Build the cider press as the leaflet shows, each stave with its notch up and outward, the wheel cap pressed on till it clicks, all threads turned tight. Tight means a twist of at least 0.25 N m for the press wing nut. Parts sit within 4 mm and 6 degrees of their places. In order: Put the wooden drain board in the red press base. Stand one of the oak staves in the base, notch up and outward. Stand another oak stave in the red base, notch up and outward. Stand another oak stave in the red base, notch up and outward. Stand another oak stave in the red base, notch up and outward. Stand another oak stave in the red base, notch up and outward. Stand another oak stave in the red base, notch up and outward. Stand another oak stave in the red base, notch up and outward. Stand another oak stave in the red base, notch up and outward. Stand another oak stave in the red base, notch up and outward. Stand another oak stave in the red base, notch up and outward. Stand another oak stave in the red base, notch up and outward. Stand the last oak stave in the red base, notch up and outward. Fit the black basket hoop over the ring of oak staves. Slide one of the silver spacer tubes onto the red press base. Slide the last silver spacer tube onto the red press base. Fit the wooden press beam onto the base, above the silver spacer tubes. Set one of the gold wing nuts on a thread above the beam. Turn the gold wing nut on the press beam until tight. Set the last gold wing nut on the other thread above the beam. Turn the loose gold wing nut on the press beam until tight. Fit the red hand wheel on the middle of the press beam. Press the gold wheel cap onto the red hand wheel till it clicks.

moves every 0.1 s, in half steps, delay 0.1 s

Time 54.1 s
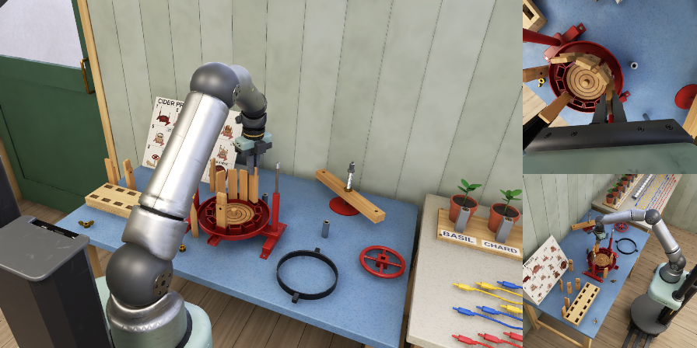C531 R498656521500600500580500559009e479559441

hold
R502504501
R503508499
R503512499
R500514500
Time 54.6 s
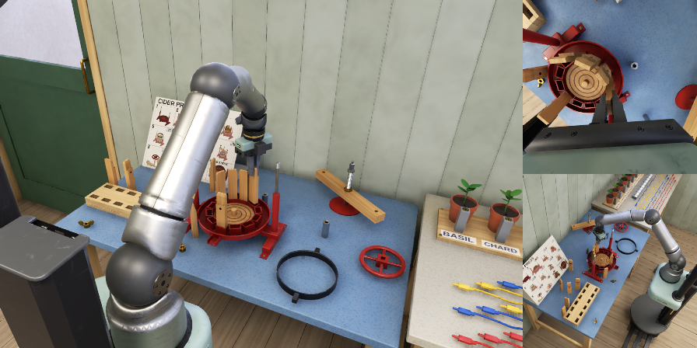C531 R499657521500600500580500559009e480559442

R500516500
R500518500
R500524500
R500526500
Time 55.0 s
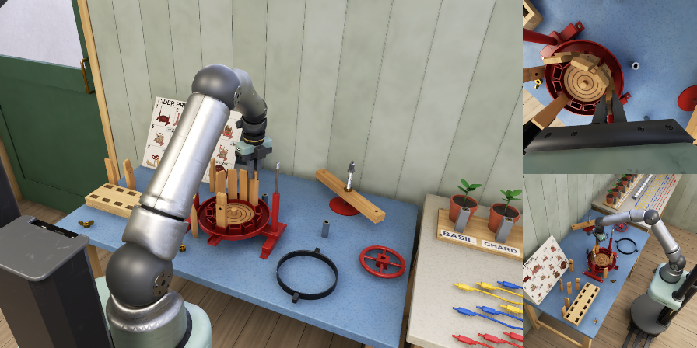C531 R499661521500600500580500559009e480561443

R500516500
R500506500
hold
hold
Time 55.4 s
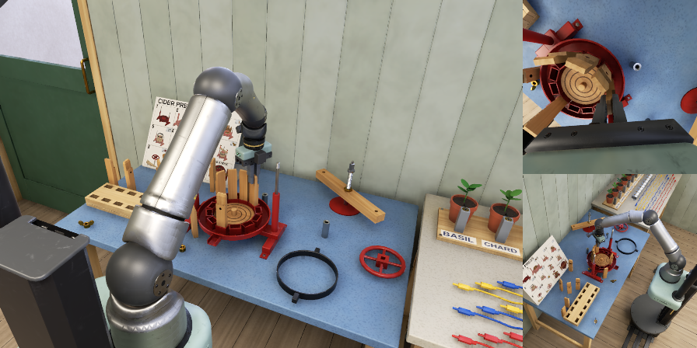C531 R499664521500600500580500559009e481562444

R500500500500500500513
hold
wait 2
R500496500
R500476500
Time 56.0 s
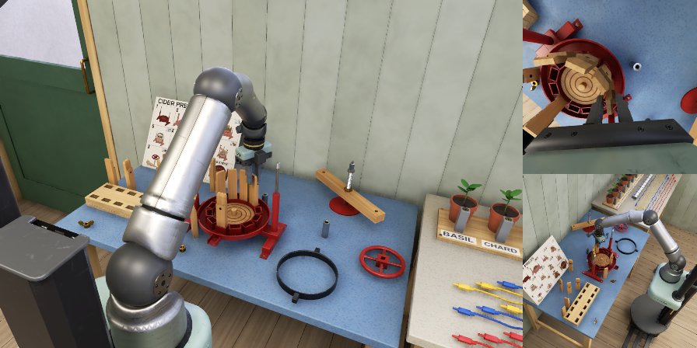C531 R499664521500600500580500559022e480562444

R498452499500500500512
R493440497500502500500
R482440492500504500500
R448452478499508502500
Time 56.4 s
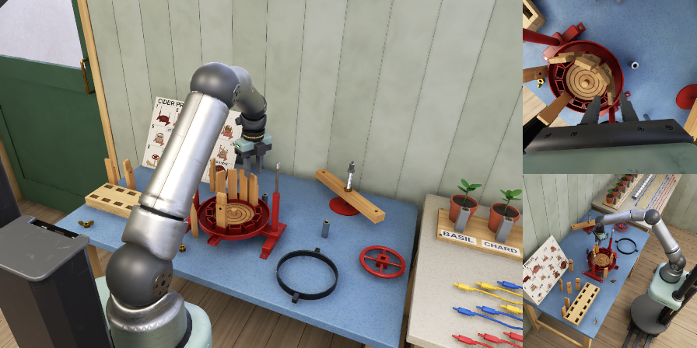C531 R497653520500600500581500559034e478556439

R415468465499514502500
R394484458500516500500
R387498455500518500500
R387512453500518500500
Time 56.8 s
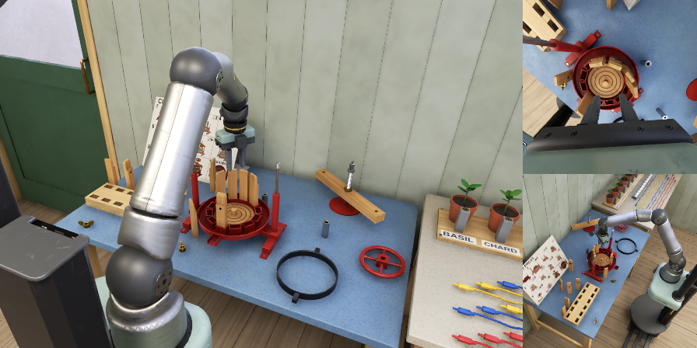C531 R475648511500600500588500548034e467547431

R391526455500516500500
R402544459498514499500
R419558466497514501500
R448562478499508502500
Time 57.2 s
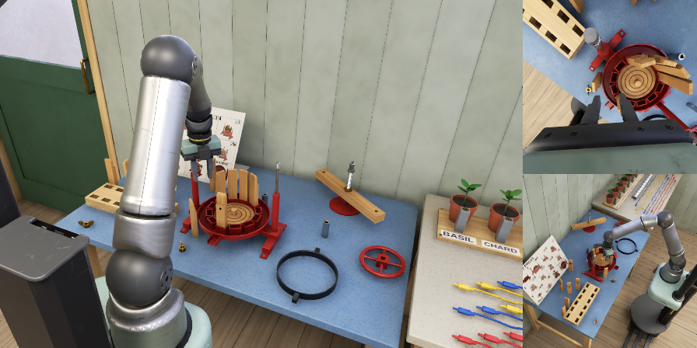C531 R455655502501600500592499539034e458544429

R476556490
R493540497500502500500
R500520500
R500506500
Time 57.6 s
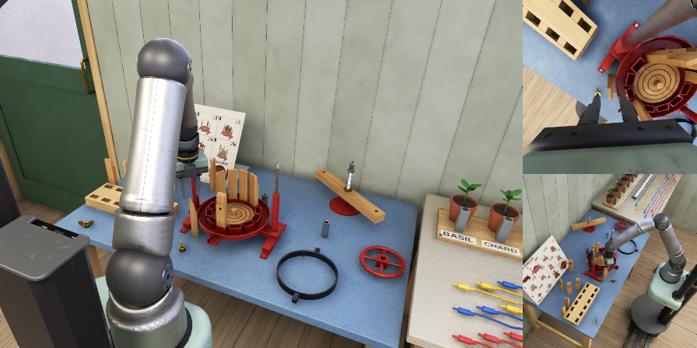C531 R450665500500600500593500536034e457546433

hold
hold
R500520500
R500538500
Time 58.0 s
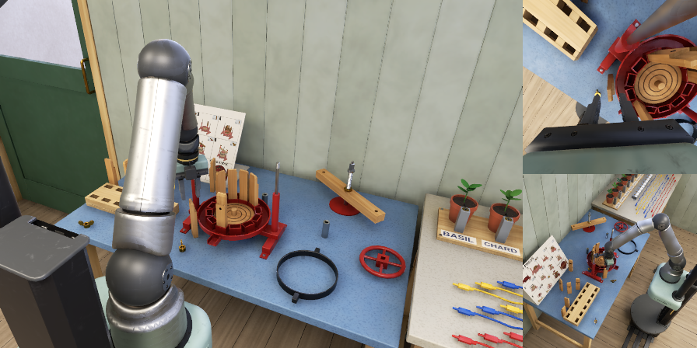C531 R450667500500600500593500536034e457547434

R500544500500502500500
R501540498
R501528498
R500512500500502500466
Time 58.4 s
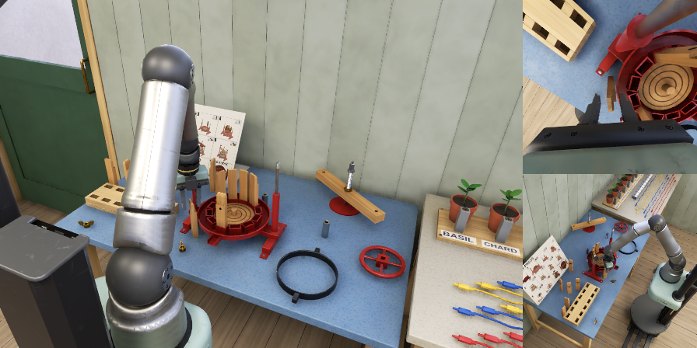C531 R450676500500600500594500535034e457551439

R500504500
hold
hold
R500496500
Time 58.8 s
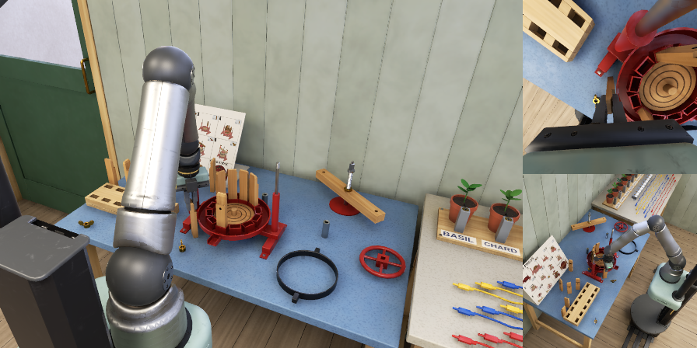C531 R451676500500600500594500534009e457551439

R500476500
R500450500
R500418500
R504396502
